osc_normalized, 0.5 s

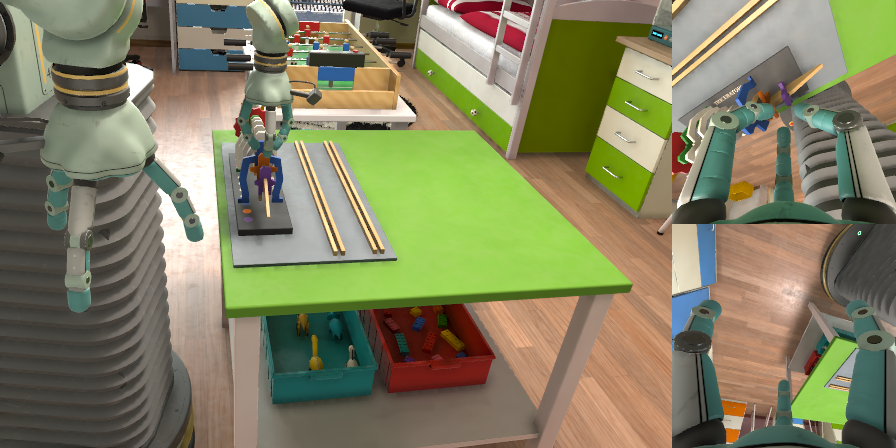R 335 -456 318, 0 0 -100, 0 100 0, 142, tips 0 -82 147, 71 41 147, -71 41 147. L 420 121 186, -2 -1 -100, 22 -98 0, 27, tips 0 23 147, 18 -11 146, -19 -11 146. Base. Camera 538 -944 650, 2 86 -51, 100 2 9

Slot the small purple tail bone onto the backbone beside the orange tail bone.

[0.000, 0.000, 0.000, 0.000, 0.000, 0.000, -1.00, 0.000, 0.000, 0.000, 0.000, 0.000, 0.000, 0.000, 0.000, 0.000, -0.260, 0.123, 0.474, 0.000, 0.000, 0.000, -0.14, 0.000, 0.129, 0.001, 0.111, -0.062, 0.001, -0.112, -0.062, 0.001, 0.000, 0.000, 0.000]
